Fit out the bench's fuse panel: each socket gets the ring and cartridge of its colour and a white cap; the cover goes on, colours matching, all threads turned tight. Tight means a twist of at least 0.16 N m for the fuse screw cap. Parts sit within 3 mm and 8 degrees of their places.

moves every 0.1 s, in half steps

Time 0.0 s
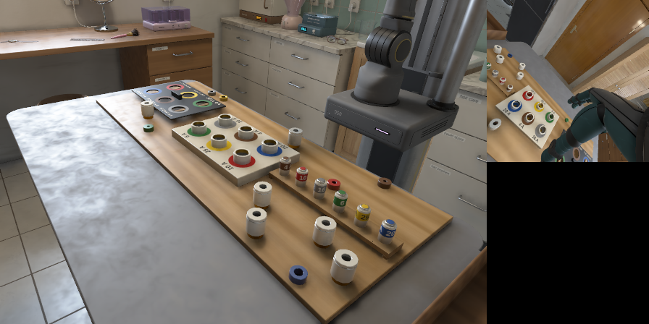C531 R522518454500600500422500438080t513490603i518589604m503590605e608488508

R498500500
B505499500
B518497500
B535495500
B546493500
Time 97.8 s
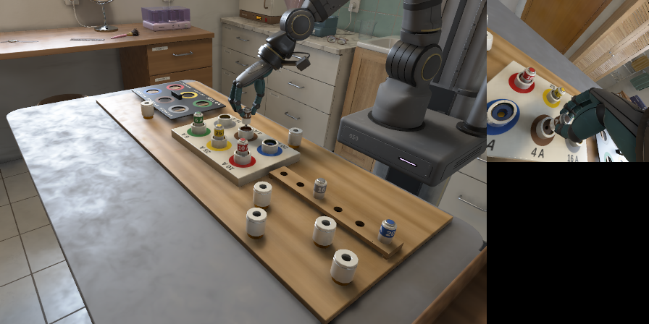C531 R506579435500600500404500472014t514526604i520553605m505553605e594490460

R501506496
R500510498498500500500
R500514500t500515495
R500514500
R500514500
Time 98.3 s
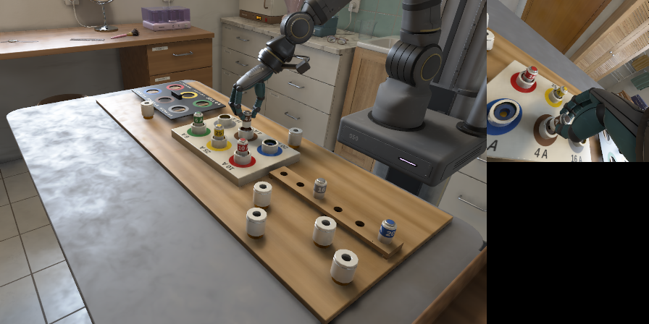C531 R506581435500600499404500472014t513526604i520553605m505553605e593490460

R500514500
R500514500
R498514500
R498514500
R498518500t501517494i498491498m500491497
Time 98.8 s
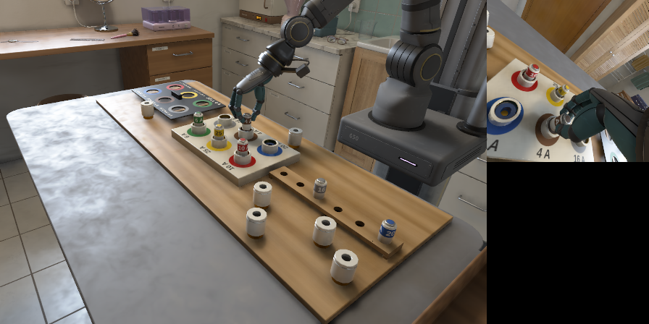C531 R506582435500600499404499472014t513526604i520553605m505553605e592490460

R500522500t502520493i498490497m500490496
R500524500500500498500t502522492i498489497
R500524500i498489496
R500526500m500490496
R500526500
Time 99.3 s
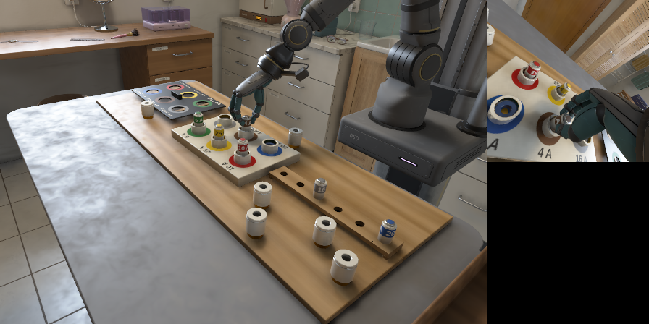C531 R506584435499600499404499472013t513526604i520552605m505553605e591491459

hold
hold
hold
hold
R502510498t501511496i499495498m500495498
R502500498t501500500i500499500m500499500
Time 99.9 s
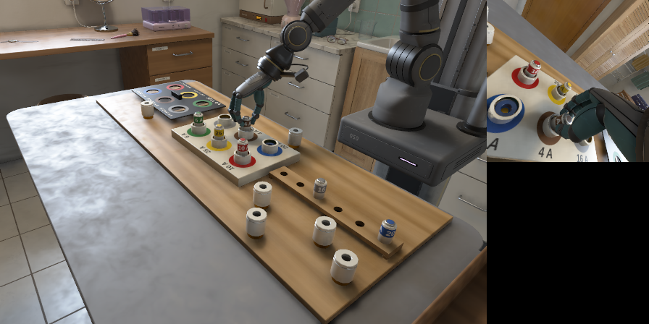C531 R506585435500600499404499472014t513526604i520553605m505553605e590491459

R500498498t500499500i500501500m500501500
R500498498t500499500i500501500m500501500
Rt500498500i500502500m500502500
Rt500498500i500503500m500503500
Rt500494500i500506500m500506500
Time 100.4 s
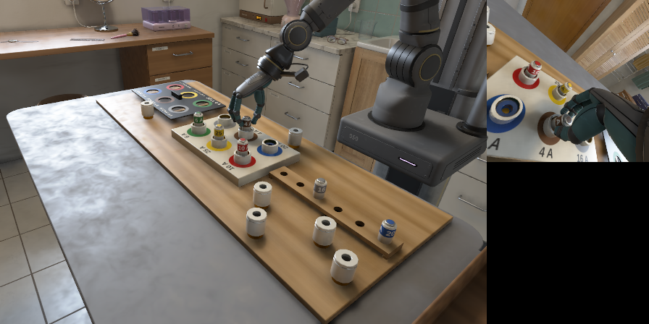C531 R506585435500600499404500472021t513523604i520556605m505556605e591491459

Rt500495500
Rm501503500
hold
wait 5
R500478500502500500500t500498500i500502500m500502500
R503458494
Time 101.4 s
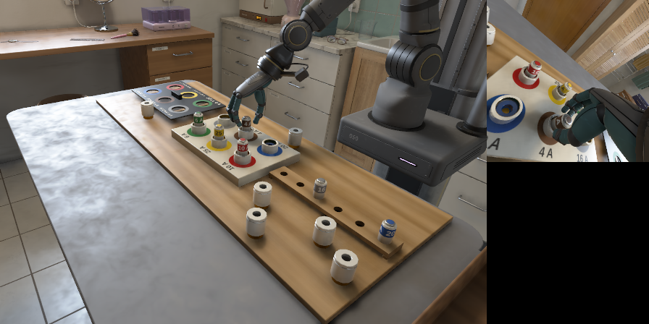C531 R506584435500600499404500472030t512518604i520561605m506561605e591491459

R520440466502498500500
R541438435502496500500
R562452397500494500500
R576472375500494500500
R584488360500494500500
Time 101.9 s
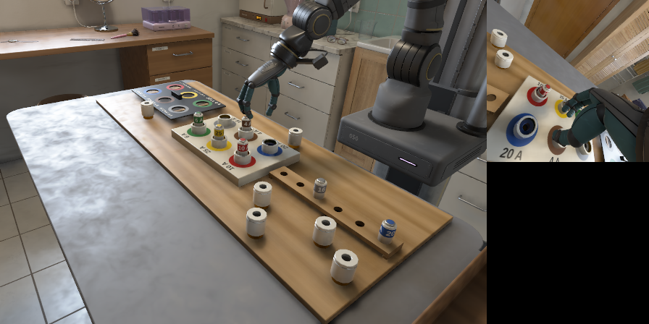C531 R513574422500600500405500470033t512516604i520562605m506562605e600489460

R589496354500494500500
R592498350500494500500
R591498352500494500500
R591502354
R584506364498496500500
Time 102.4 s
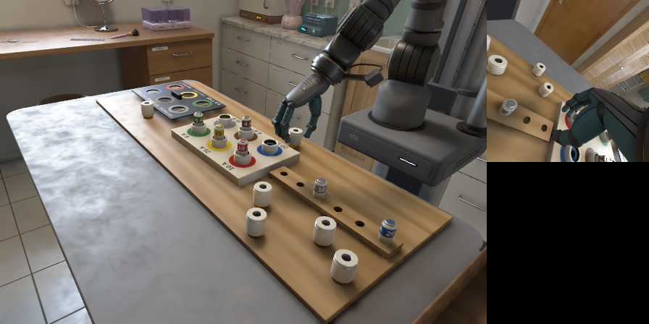C531 R531574394500600501406500466033t512516604i520562605m506562605e601489456

R566520392498496500500
R546530425498496500500
R525528459
hold
hold
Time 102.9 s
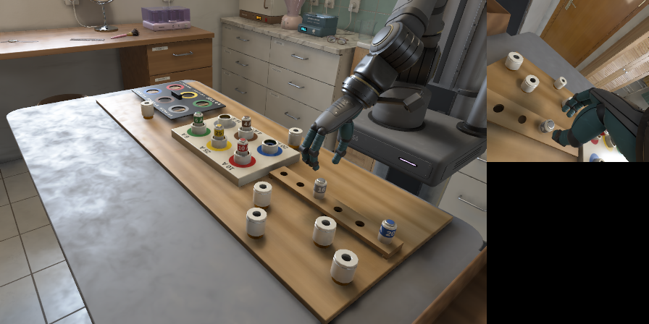C531 R540578379500600500407500464033t512516604i520562605m506562605e599491448

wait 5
R498500502
hold
hold
R496510501t500502500
R496520501t501509499i499497500m500497499
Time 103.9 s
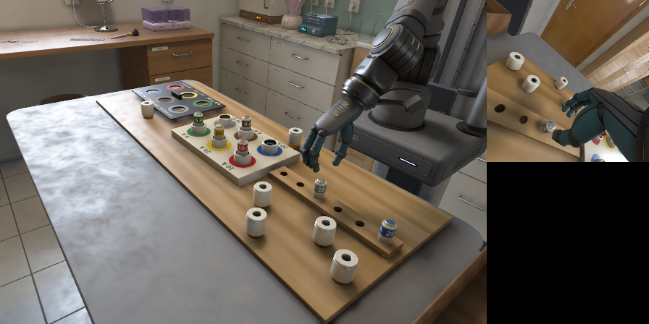C531 R540579379500600500407500464032t512517604i520562605m506562605e599491448

R496534499t501502500i499500500m500499500
R496544499t501509499i499496500m500496500
R496548499t500497501i500500501m500500501
R496546499t500500501i501499500m500499500
R498534500t499502500i501496500m500496500
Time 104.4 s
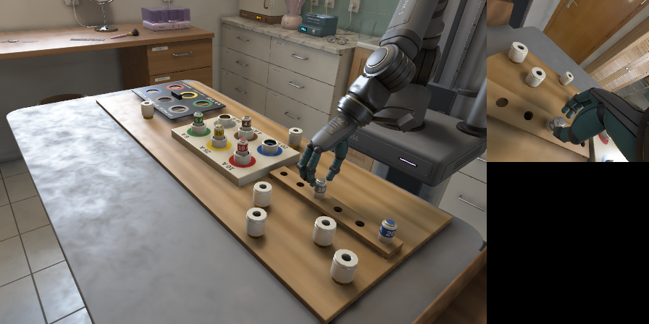C531 R539587379500600500407500464026t513521605i520560605m506560605e597493444

R498524500i500495500m500495500
Rt500505500i500495500
Ri500495500m500495500
Rt500498500i500499500m500495500
Rt500501500i500499500m500499500
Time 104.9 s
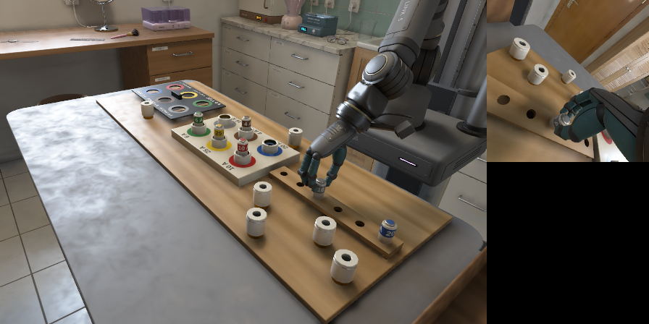C531 R539589379500600500407500464018t513523605i520555606m506553606e597493442

R500500502t501509498i499496499m500498499
Rt502516495i499494498m499496498
Rt501515495i499493498m499494497
Rt501514495i499492497m499493497
R498496500i499491497
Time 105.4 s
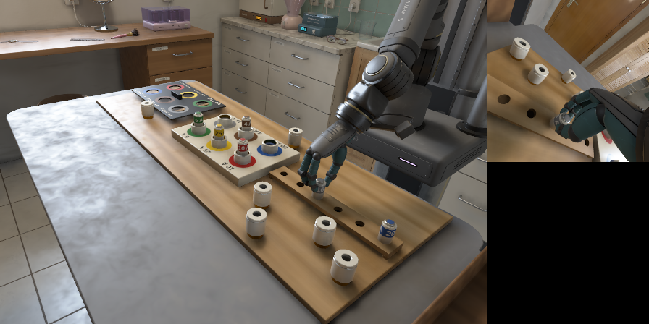C531 R539589379500600500407500464014t513527604i520555605m505553605e597493442

R498480502t501514496
R495458507500502500500
R478434531500504500500t502515495
R458422563500508500500t502516495i498491498
R435426597500510500500
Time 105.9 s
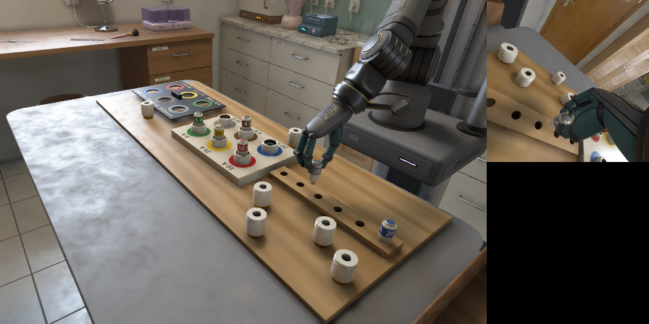C531 R536580384500600500406500466014t513527604i520555605m505553605e598491448

R422438621500512500500
R412454634500512500500
R409464642500514500500t502517494i498489497m500492497
R407470643500514500500t502519493i498488496m500491497
R405474645502514500500
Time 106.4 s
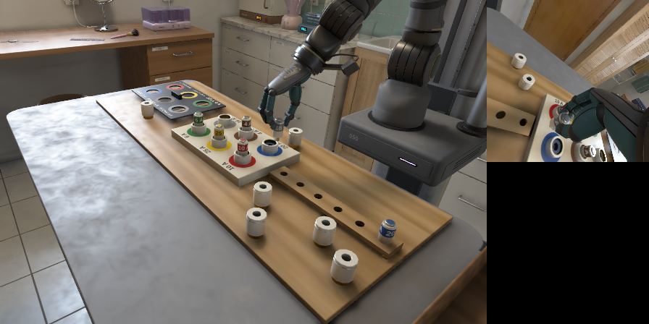C531 R519572410500600499403500474014t513527604i520554606m505553605e601489459

R405476643502512500500
R405478645502512500500
R405484645500512500500
R405494645500512500500
R410516638500512500500
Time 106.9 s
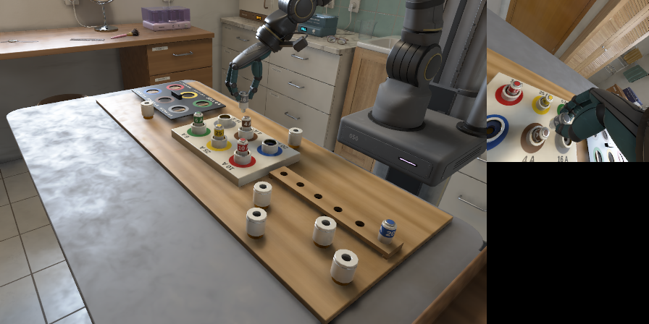C531 R502569437501600500402501482014t512527604i520554606m505553605e597489461

R420538625502512502500
R442556591502510502500
R464560558502508502500
R483546526
R493528511
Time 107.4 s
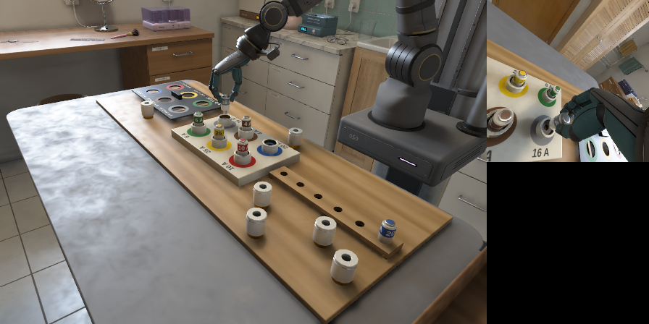C531 R492578452500600500401500488014t512527604i520554606m505553605e587492460

hold
hold
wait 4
R500498498
hold
hold
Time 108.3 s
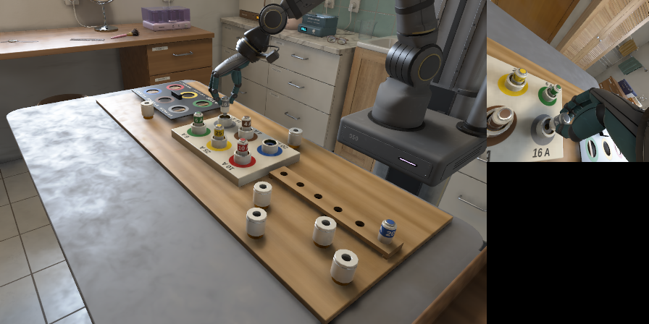C531 R492579452500600500401500488014t512527604i520554606m505553605e586492459

R500500498
hold
Rt501519493
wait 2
R498502500498500500500t502521492i498487496m500491496
R498504500t501515495i499490497m501494497
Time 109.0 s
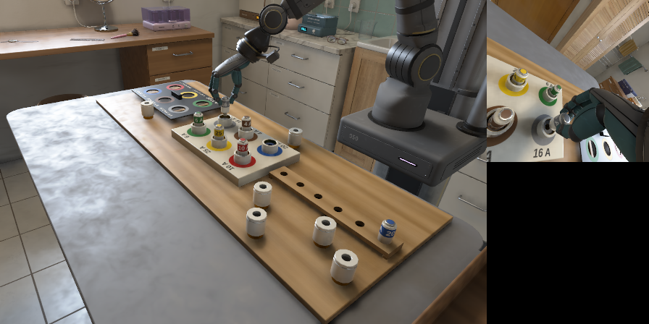C531 R492579452500600500401500488014t512527604i520554605m505553605e586492459

R498508500
R500510500498500500500
R500514502
R500514502
R500516500
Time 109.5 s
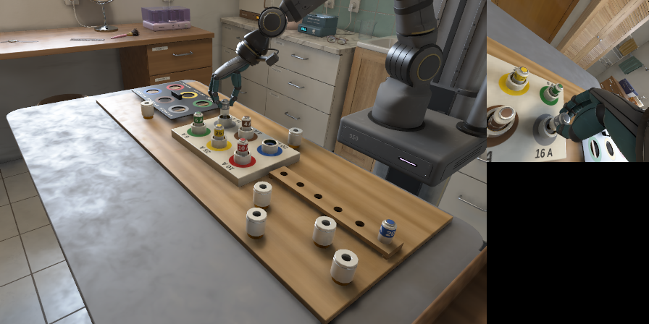C531 R492581452500600499401500488014t511527604i521554606m506554605e585493460

R500514500
R500516500t503514495
R500514500
R500516500t503516495m499492497
R500520500t504518494i497489496m499492497
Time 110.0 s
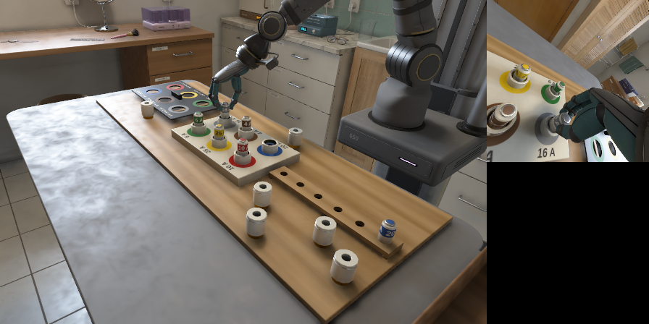C531 R492583452500600499401499488014t511527604i521554605m506553605e583493460

R500522500t504521493i497488496m499491497
R500522500t504522492m500490496
R500526498
R500526498m500491496
hold
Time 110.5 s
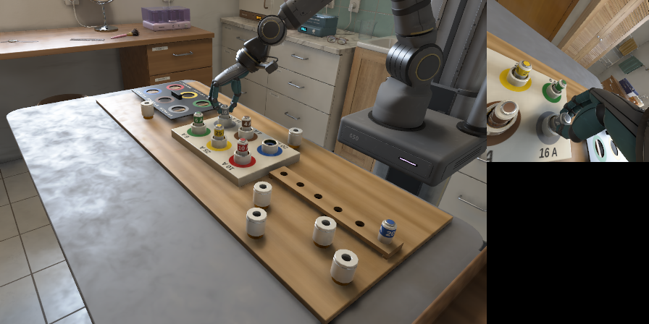C531 R492585452499600499401499488014t511527604i520553605m506553605e582494460

hold
hold
R500508500t503517495i498491497m499493498
R500500500t501506498i499497499m500498499
Rt500499500i500501500m500501500
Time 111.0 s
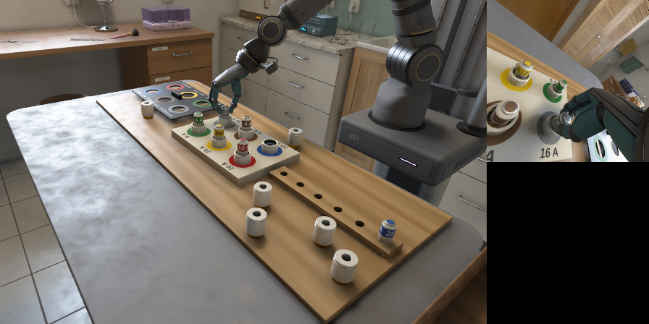C531 R492585452499600499401499488014t511526604i520554605m505553604e582494460

R500500500t500499500i500501500
Rt500498500i500502500m500502500
Rt500498500i500502500m500502500
Rt500494500i500505500m500506500
Rt501494500m500506500
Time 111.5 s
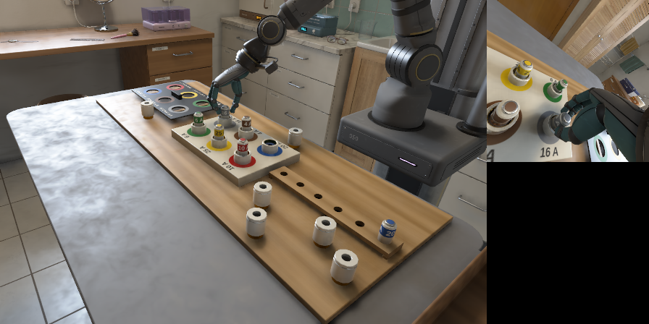C531 R492585452500600499401500488024t511521604i520559605m506558604e582494460

Rm500504501
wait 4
R500498500
hold
hold
hold
R498478500502500500500t501498500i500501500m500502500
R503456494
